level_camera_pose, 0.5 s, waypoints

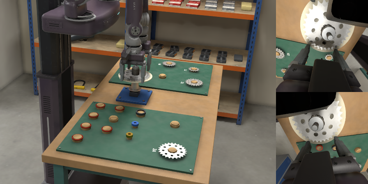R 4 682 1593, 1 100 0, 98 -1 -18, 80. L 32 677 1724, 0 100 0, -98 0 18, 80. Base. Camera 793, 2 42 91, 100 -4 0
R501671648501600500598499482080 L508669681500600500402500518080 B500500500

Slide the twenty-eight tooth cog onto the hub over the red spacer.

L508669681501600499402501518080
